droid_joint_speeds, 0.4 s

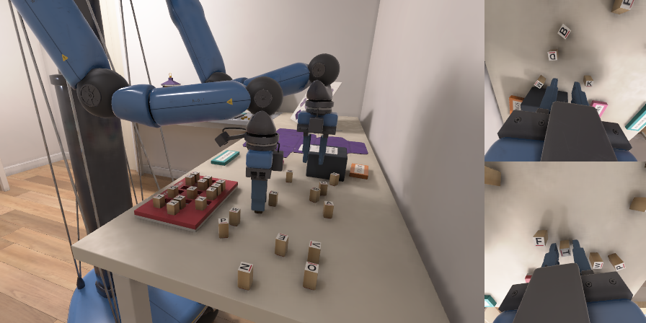R joints -27 21 76 0 -97 5, 511 8 28, 0 0 -100, 39 -92 0, 30. L joints 0 21 85 0 -106 -78, 561 215 82, 0 0 -100, -98 -21 0, 30. Torso joints 711. Base. Camera 743 -431 289, -51 80 -32, 84 54 2

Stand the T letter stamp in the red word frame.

[0.00, 0.00, 0.00, 0.00, 0.00, 0.00, 1.00, 0.00, 0.00, 0.00, 0.00, 0.00, 0.00, 0.68, 0.000, 0.000, 0.000, 0.000]
